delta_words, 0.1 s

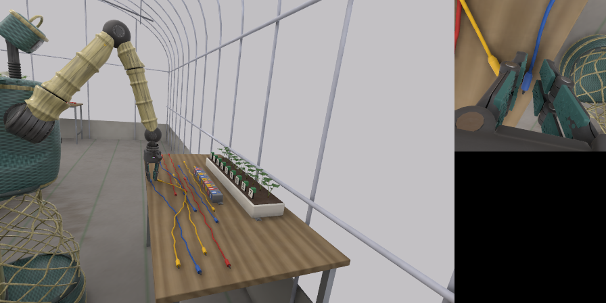R -364 460 1211, -1 100 0, -88 0 -47, 20. Base. Camera 498, 2 23 97, 100 -10 0

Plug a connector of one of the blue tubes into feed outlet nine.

R down 17 tipaway 0 B500500500
